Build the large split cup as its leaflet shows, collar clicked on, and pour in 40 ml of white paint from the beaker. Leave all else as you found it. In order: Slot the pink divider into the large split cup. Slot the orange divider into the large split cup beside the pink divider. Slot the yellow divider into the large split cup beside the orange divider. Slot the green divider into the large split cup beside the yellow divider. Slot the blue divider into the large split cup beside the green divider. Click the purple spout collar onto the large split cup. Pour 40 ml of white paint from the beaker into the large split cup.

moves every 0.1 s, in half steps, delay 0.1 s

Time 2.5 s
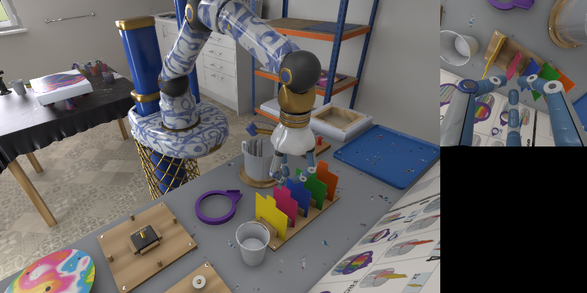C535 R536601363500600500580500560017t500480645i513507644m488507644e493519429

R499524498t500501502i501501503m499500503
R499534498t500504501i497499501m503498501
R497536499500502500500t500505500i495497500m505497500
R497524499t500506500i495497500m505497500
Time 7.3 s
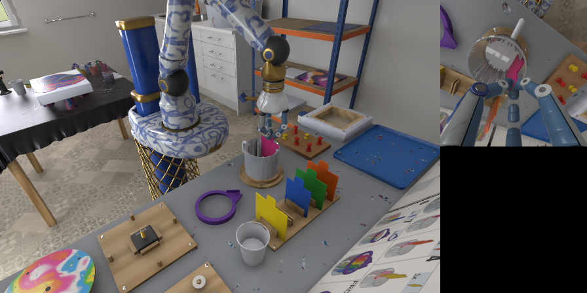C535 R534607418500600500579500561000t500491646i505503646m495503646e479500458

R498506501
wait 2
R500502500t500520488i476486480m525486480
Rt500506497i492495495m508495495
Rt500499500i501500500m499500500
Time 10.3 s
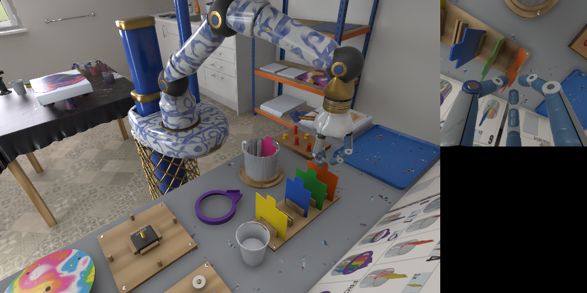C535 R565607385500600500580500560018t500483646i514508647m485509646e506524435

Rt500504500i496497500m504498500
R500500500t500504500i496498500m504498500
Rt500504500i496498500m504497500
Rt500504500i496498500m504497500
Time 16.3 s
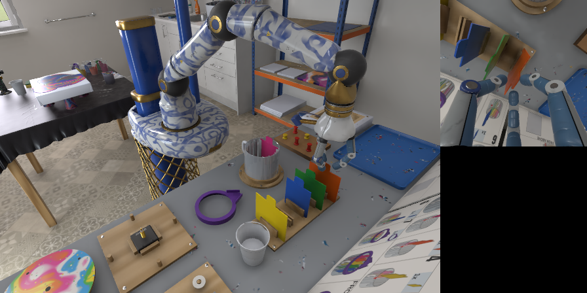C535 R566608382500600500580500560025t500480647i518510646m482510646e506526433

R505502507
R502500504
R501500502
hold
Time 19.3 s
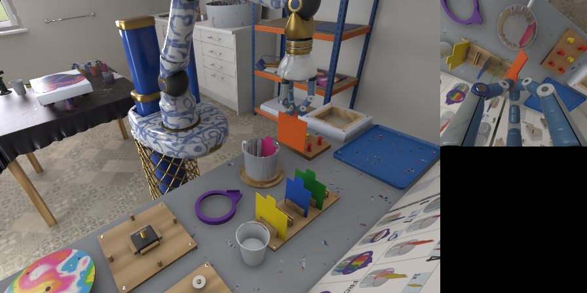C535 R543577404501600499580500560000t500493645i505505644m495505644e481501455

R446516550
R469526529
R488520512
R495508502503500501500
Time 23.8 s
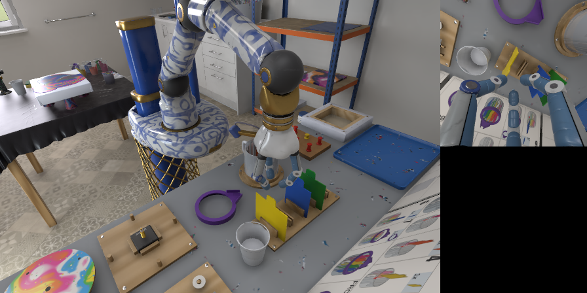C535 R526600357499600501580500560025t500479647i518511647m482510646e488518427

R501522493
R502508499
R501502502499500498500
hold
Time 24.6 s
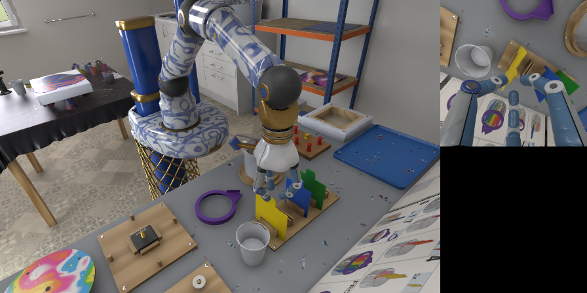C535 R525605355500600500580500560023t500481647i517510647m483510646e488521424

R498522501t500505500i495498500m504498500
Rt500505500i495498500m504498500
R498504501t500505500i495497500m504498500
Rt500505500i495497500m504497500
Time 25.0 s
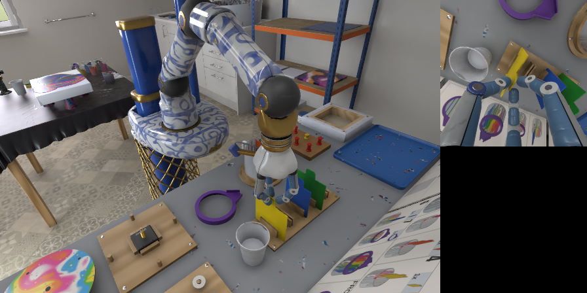C535 R525609355500600500580500560011t500488647i511507647m488507646e489521423

Rt500505500i495497500m504497500
Rt500500499i500499500m504497500
R500496500t500499499m505497500
R502478499m505496499
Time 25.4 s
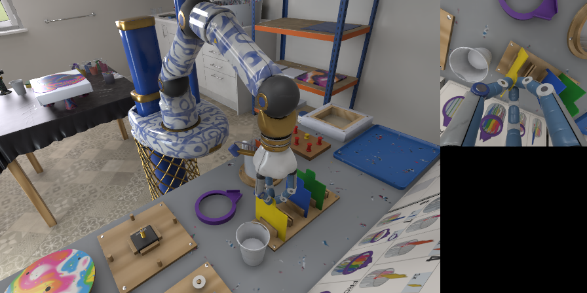C535 R525609355500600500580500560005t500489647i509506648m491505647e489521423

R500458500t500508497i491495495m507496496
R500438500t500519490i477487484m518489485
R500424500t500528482i468482473m528483473
R499410503t500528480i467480469m530481470
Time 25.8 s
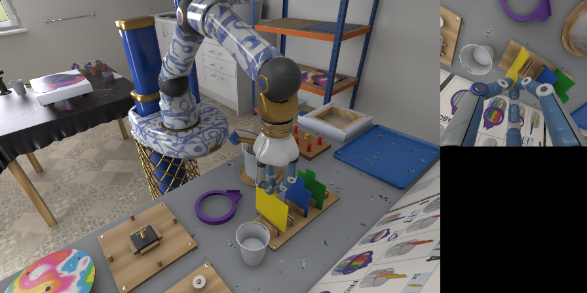C535 R525599355500600500580500560000t500491646i506504646m495504646e488520424

R499402512t500527481m531481470
R502414539i469481470
R504434568
R503464591
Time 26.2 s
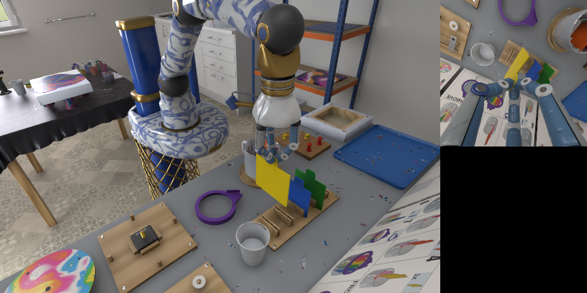C535 R525580361500600500580500560000t500492646i505504645m495504646e485515429

R503488601
R504498608
R505500609
R504500608
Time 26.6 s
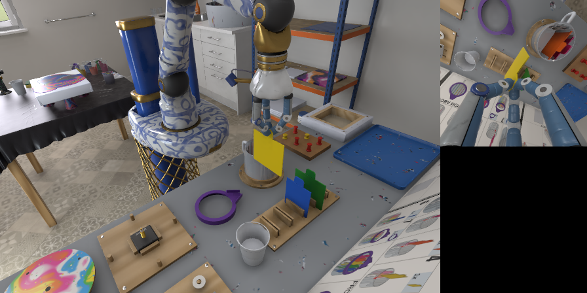C535 R526577382500600499580500560000t500492646i505504645m495504646e479504445

R504500608
R504498608
R503502601
R503514571
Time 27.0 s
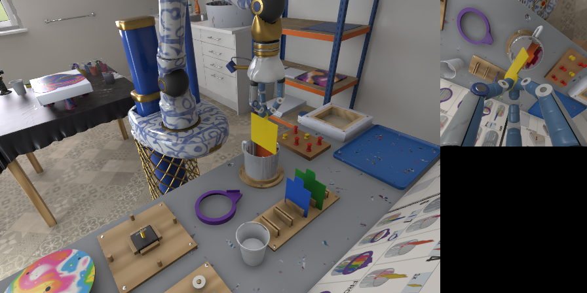C535 R527577405500600499580501560000t500492646i505504645m495504646e472497459

R503526540
R502520514
hold
R501500502
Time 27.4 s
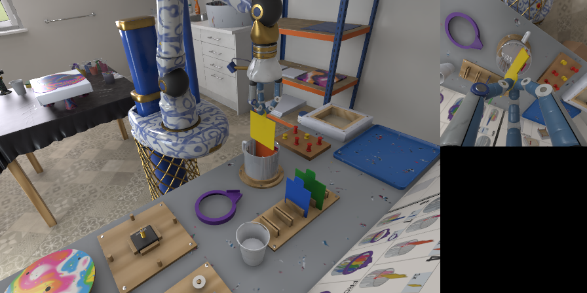C535 R527581413500600500580500560000t500492646i505504645m495504646e469496464

hold
R500502500
R500510500
R501520502499498498500
R501526502
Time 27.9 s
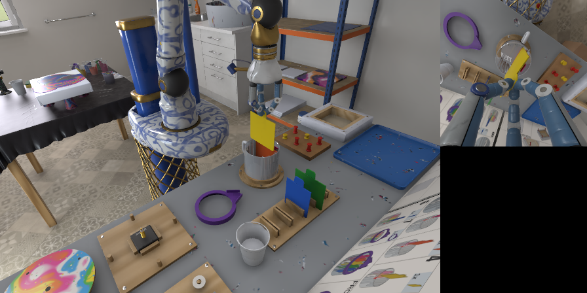C535 R527583413500600500580500560000t500492646i505504645m495504646e469496463

R501526502
R500530500
R500538500
R498552501
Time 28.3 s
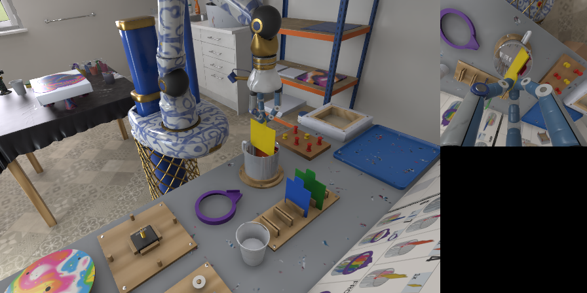C535 R528589413500600500579500561000t500492646i505504645m495504646e470496462

R500562500
R500560500
R500552500
R500538500
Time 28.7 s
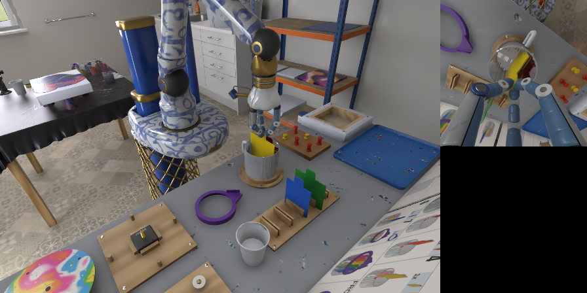C535 R527602413500600500579500561000t500492646i505504645m495504646e474498459

R500526500
R500512500
R498504501
hold
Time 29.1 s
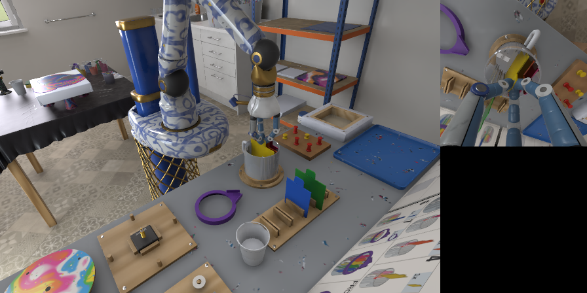C535 R527606413501600500579500561000t500492646i505504645m495504646e476499457

hold
R500500500t500521487i475485479m524485479
Rt500507496i491494494m509494494
Rt500499500i501500500m499500500
Rt500499500i501500500m499500500
R500496500t500499500i501501500m499501500
R500488500t500499499i501501499m499501499
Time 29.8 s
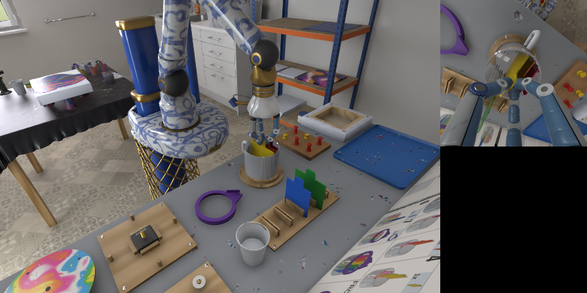C535 R527607413501600500579500561003t500489647i507505646m493505646e476499457

R502470499t500495499i505503499m495503499
R504452494t500489499i509504500m491505500
R522450471t500491500i509504501m491504501
R542460446t500496501
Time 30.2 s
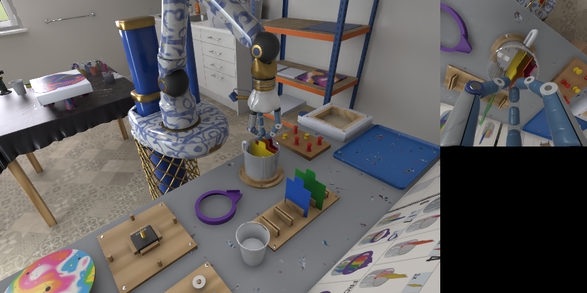C535 R528601413501600499579500561013t500483646i511508645m489508645e474498459

R559482426e556528453
R564500417
R568510415i501500500m499500500
R567512414498502501500
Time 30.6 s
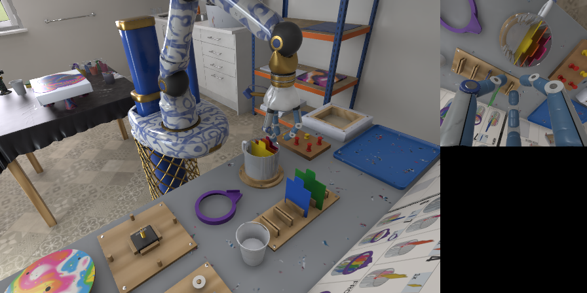C535 R539595399500600500579500561024t500479647i517510646m483510646e484503450

R566516416
R562522422
R542532446499500498500
R519538474
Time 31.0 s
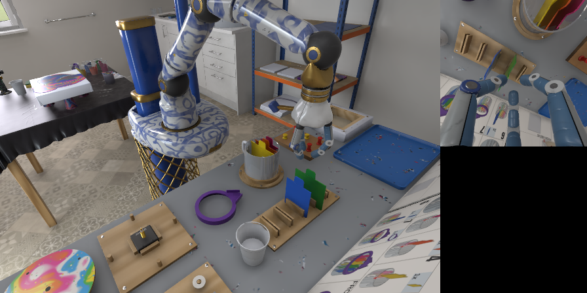C535 R552598381499600501580500560025t500479647i518510646m482510646e497517436

R507526490
hold
hold
hold
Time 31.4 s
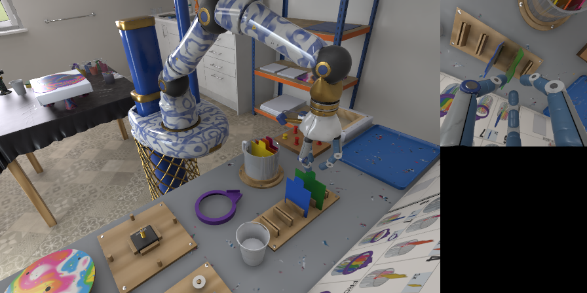C535 R555604378500600500580500560025t500479647i518510646m482510646e500521433

R500510500t500505500i496498500m504498500
R499522498
R499526498t500505500i496498500m504498500
R497522499t500505500i496498500m504498500
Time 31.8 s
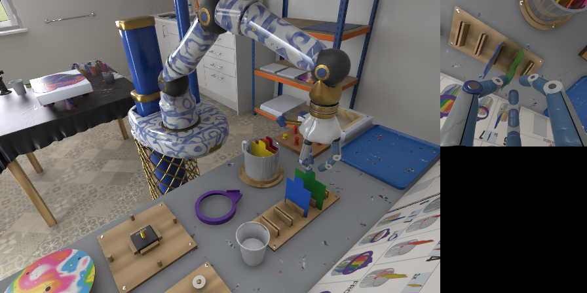C535 R555606377500600500580500560019t500483647i515509646m485509647e500521432

Rt500505500i496498500m504498500
R500504500t500505500i496497500m504497500
R500500500t500505500i496497500m504497500
Rt500505500i496497500m505497500
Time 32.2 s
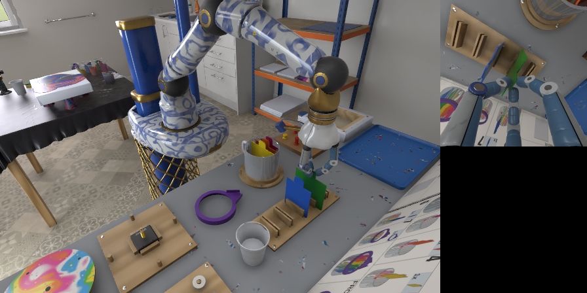C535 R555609377500600500580500560008t500489647i511507647m489506647e500522432

Rt500500499i500499500m505497500
R500498500t500499499i500500499m506496499
R500480500t500509496i491494495m508494495
R500458500t500521489i478487485m519488484
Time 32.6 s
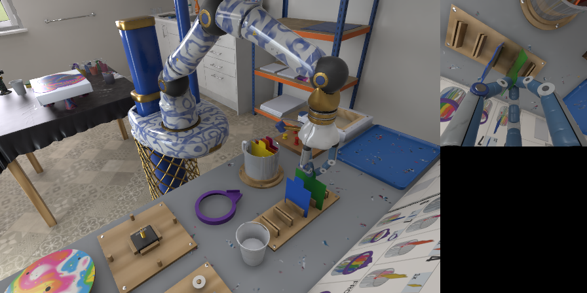C535 R555609377500600500580500560005t500489647i510506647m493505648e500522432

R500438500t500530481i469482473m529482472
R500426500t500530479i469481471m531480469
R498410501i469481471m530480470
R492402508t500528480
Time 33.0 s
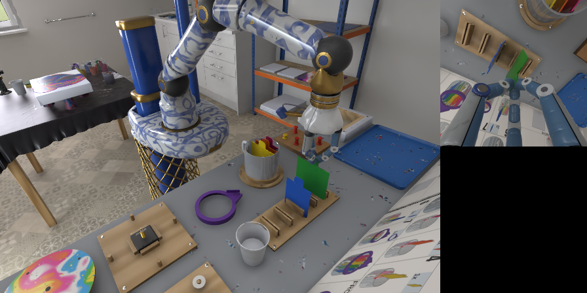C535 R555597377500600500580500560000t500493646i505505645m495505646e499519434

R475414527m531480469
R456434548
R439460564
R431484572
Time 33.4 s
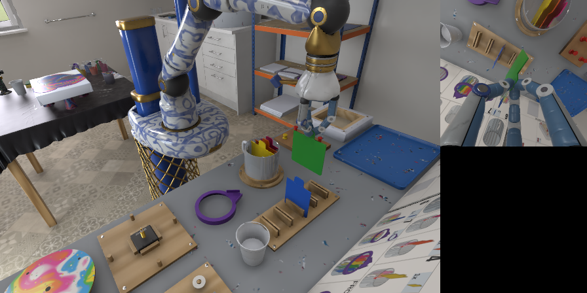C535 R550579383500600500580500560000t500493646i505505645m495505646e492511440

R427498576
R427500578
R427500578503502501500
R432502574
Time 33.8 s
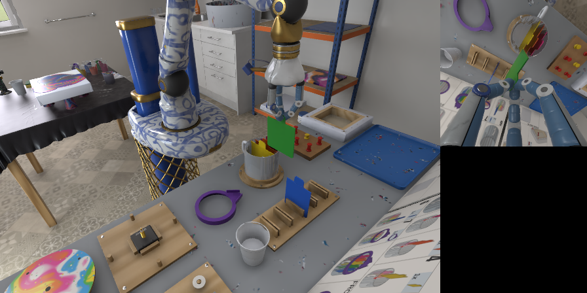C535 R535577399501600499580500560000t500493646i505505645m495505646e477500454

R451514552
R472524530
R491520510
R497508503
